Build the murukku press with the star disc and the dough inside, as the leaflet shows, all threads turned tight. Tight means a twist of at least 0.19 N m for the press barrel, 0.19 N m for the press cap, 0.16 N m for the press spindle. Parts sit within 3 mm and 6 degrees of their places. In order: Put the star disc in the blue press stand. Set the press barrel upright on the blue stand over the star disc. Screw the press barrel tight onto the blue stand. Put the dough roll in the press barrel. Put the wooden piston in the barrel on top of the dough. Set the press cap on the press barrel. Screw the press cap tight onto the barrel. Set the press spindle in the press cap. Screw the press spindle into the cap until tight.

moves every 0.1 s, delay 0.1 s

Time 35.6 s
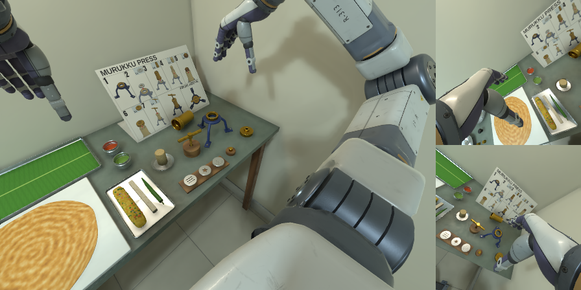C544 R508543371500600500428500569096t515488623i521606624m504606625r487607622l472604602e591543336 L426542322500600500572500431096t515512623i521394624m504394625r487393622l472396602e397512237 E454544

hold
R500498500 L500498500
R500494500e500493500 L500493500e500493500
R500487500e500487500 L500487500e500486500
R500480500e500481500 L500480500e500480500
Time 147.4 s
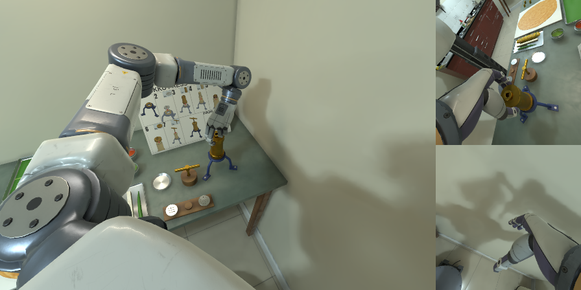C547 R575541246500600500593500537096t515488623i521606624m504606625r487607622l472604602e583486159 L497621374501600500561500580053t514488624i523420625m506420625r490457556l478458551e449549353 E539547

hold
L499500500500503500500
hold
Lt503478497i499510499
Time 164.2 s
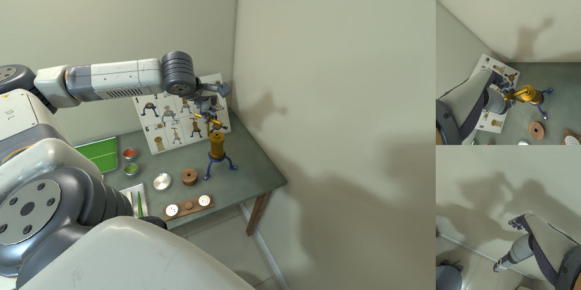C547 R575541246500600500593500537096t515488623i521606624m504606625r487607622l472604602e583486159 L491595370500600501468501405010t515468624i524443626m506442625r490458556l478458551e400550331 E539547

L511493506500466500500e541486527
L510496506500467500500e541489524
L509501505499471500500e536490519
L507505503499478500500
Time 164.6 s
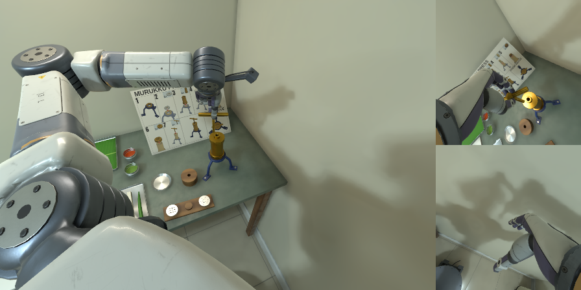C547 R575541246500600500593500537096t515488623i521606624m504606625r487607622l472604602e583486159 L495593373500600501516501401010t515468624i524443626m506442625r490458556l478458551e416545342 E539547

L504508502500487501500
L502507501500494501500
L500503500500498500500
hold
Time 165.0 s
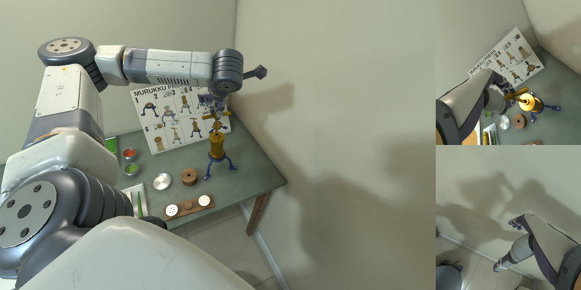C547 R575541246500600500593500537096t515488623i521606624m504606625r487607622l472604602e583486159 L497595374499600500538501407010t515468624i524443626m506442625r490458556l478458551e424543346 E539547

hold
hold
L500500500500499500500
L500500500500497500500
L500500501501495500500
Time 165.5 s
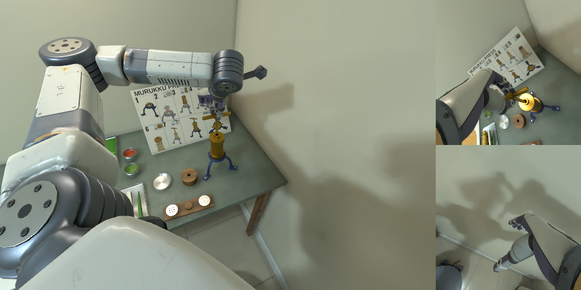C547 R575541246500600500593500537096t515488623i521606624m504606625r487607622l472604602e583486159 L497595374500600500538501408010t515468624i524443626m506442625r490458556l478458551e424543346 E539547

L501501501501493500500
L501501500501494500500
L500500500500496500500
L500500500500498500500
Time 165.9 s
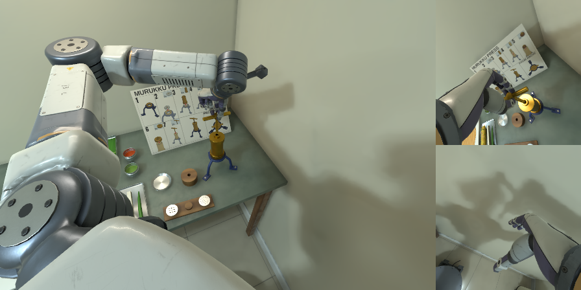C547 R575541246500600500593500537096t515488623i521606624m504606625r487607622l472604602e583486159 L498596374500600502546502411010t515468624i524443626m506442625r490458556l478458551e426543347 E539547

L500502500
L500504500
L500506500
L500505500
